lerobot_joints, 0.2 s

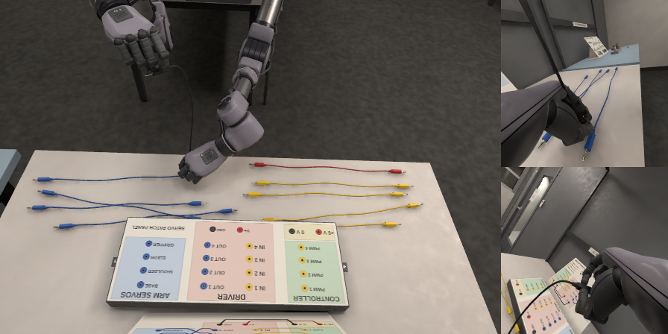R joints 69 -11 83 25 -88 -14, 711 -66 412, 40 35 -85, 69 50 53, 1, tips 17 35 108, 22 55 109, 5 45 62, -12 43 55, -28 40 51. L joints 51 -16 52 38 -74 -32, 666 -57 42, -14 -44 -89, -67 70 -24, 4, tips 14 -37 123, 21 -56 126, 5 -56 126, -11 -49 122, -29 -51 110. Torso joints 354. Base. Camera 1261 97 839, -61 3 -79, -1 100 4
{"right_j1.pos": 68.5, "right_j2.pos": -10.6, "right_j3.pos": 83.0, "right_j4.pos": 24.9, "right_j5.pos": -87.6, "right_j6.pos": -13.6, "right_grip.pos": 1, "right_thumb_x.pos": 17.1, "right_thumb_y.pos": 34.6, "right_thumb_z.pos": 108.0, "right_index_x.pos": 21.6, "right_index_y.pos": 55.4, "right_index_z.pos": 109.3, "right_middle_x.pos": 5.0, "right_middle_y.pos": 44.7, "right_middle_z.pos": 62.3, "right_ring_x.pos": -11.8, "right_ring_y.pos": 42.9, "right_ring_z.pos": 55.3, "right_little_x.pos": -27.8, "right_little_y.pos": 40.2, "right_little_z.pos": 51.1, "left_j1.pos": 50.5, "left_j2.pos": -15.8, "left_j3.pos": 51.6, "left_j4.pos": 37.6, "left_j5.pos": -73.6, "left_j6.pos": -32.3, "left_grip.pos": 5, "left_thumb_x.pos": 14.2, "left_thumb_y.pos": -36.9, "left_thumb_z.pos": 123.3, "left_index_x.pos": 21.2, "left_index_y.pos": -56.4, "left_index_z.pos": 125.9, "left_middle_x.pos": 5.0, "left_middle_y.pos": -56.4, "left_middle_z.pos": 125.6, "left_ring_x.pos": -10.9, "left_ring_y.pos": -49.2, "left_ring_z.pos": 122.0, "left_little_x.pos": -28.9, "left_little_y.pos": -51.2, "left_little_z.pos": 109.7, "t1.pos": 353.7, "forward.pos": 0.0, "left.pos": 0.0, "turn_left.pos": 0.0}

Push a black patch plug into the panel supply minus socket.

{"right_j1.pos": 68.5, "right_j2.pos": -10.6, "right_j3.pos": 83.1, "right_j4.pos": 24.9, "right_j5.pos": -87.6, "right_j6.pos": -13.6, "right_grip.pos": 0, "right_thumb_x.pos": 20.1, "right_thumb_y.pos": 47.6, "right_thumb_z.pos": 102.0, "right_index_x.pos": 20.6, "right_index_y.pos": 41.3, "right_index_z.pos": 98.4, "right_middle_x.pos": 5.0, "right_middle_y.pos": 44.8, "right_middle_z.pos": 62.2, "right_ring_x.pos": -11.7, "right_ring_y.pos": 42.9, "right_ring_z.pos": 55.2, "right_little_x.pos": -27.6, "right_little_y.pos": 40.3, "right_little_z.pos": 51.1, "left_j1.pos": 50.5, "left_j2.pos": -15.8, "left_j3.pos": 51.6, "left_j4.pos": 37.6, "left_j5.pos": -73.7, "left_j6.pos": -32.3, "left_grip.pos": 0, "left_thumb_x.pos": 17.9, "left_thumb_y.pos": -58.9, "left_thumb_z.pos": 114.0, "left_index_x.pos": 20.2, "left_index_y.pos": -40.3, "left_index_z.pos": 119.7, "left_middle_x.pos": 5.0, "left_middle_y.pos": -46.5, "left_middle_z.pos": 120.7, "left_ring_x.pos": -11.1, "left_ring_y.pos": -48.5, "left_ring_z.pos": 121.9, "left_little_x.pos": -29.4, "left_little_y.pos": -51.6, "left_little_z.pos": 109.7, "t1.pos": 353.7, "forward.pos": 0.1, "left.pos": 0.2, "turn_left.pos": 0.0}
